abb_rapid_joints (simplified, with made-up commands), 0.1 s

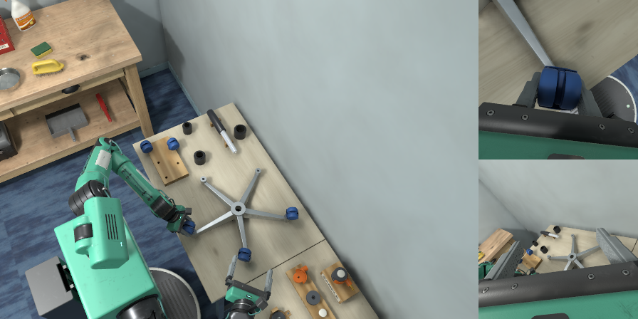R joints 12 72 24 143 -83 50 30, 429 -246 530, 66 71 -22, 64 -70 -32, 110. L joints 27 54 -71 137 24 -65 -146, 369 134 55, 36 -35 -86, -71 -70 -1, 49. Torso joints 711. Base. Camera 182 -493 1781, 28 41 -87, 86 -51 4
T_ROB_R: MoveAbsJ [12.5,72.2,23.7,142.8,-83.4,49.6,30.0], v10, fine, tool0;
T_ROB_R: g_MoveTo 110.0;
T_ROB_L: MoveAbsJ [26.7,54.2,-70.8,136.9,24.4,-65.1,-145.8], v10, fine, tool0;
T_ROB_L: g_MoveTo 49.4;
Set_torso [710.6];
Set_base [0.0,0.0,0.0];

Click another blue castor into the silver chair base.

T_ROB_L: MoveAbsJ [26.6,54.5,-70.8,137.0,24.4,-64.9,-145.8], v20, fine, tool0;
T_ROB_L: g_MoveTo 36.4;
